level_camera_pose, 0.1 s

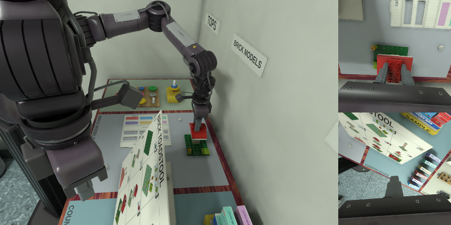R -118 281 173, 0 100 0, 62 0 -78, 0. L 139 540 644, -1 100 0, -4 0 100, 31. Base. Camera 642, 2 59 80, 100 -4 0
R471570293500600500562500422000 L535635411499600500496500600031 B500500500

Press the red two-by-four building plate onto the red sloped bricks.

R471570293500600500562500422001 L535635411500600500496500600046
